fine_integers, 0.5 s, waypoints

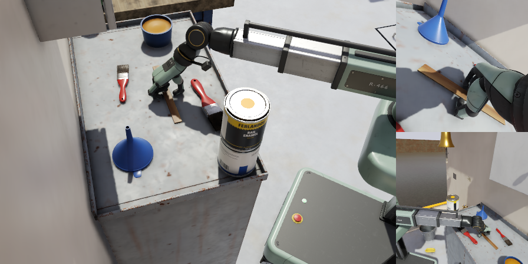R 746 205 -1, 0 0 -100, 67 74 0, 21, tips 16 22 106, 17 72 108, 6 43 74, -10 40 66. Camera 291 885 877, 27 -54 -79, -88 -48 2
74579,20493,-132,-11328,-29259,-45,2114,1638,2166,10648,1665,7228,10781,592,4332,7403,-1006,4020,6594

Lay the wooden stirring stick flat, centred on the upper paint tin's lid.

74558,20542,-590,-11325,-29261,-33,1605,1737,2665,10647,1768,6805,10818,594,4334,7414,-1004,4020,6604
